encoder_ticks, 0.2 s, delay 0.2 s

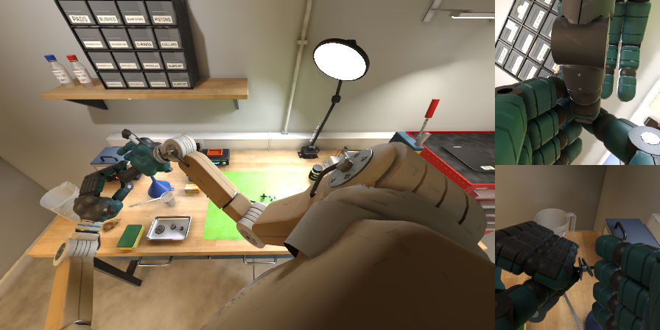R joints 25 2 98 -149 62 -120, 699 -65 295, 74 51 -43, 60 -80 8, 36, tips 0 -32 180, 43 30 184, 14 30 184, -14 30 184, -43 30 184. L joints 31 -1 52 125 -50 -90, 712 -24 286, 60 -74 32, -20 -52 -83, 0, tips 0 15 180, 43 -6 183, 14 -6 183, -14 -5 183, -43 -5 183. Torso joints 690. Camera 78 -59 731, 49 -51 -70, -72 -70 0
2337,2074,3164,350,2757,683,36,0,-32,180,43,30,184,14,30,184,-14,30,184,-43,30,184,2403,2042,2640,3474,1482,1018,0,0,15,180,43,-6,183,14,-6,183,-14,-5,183,-43,-5,183,690

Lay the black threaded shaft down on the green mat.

2342,2077,3160,354,2764,681,33,0,-30,180,43,27,184,14,27,184,-14,27,184,-43,27,184,2403,2042,2641,3474,1482,1019,0,0,11,178,43,-3,182,14,-2,181,-14,-3,182,-43,-3,182,690
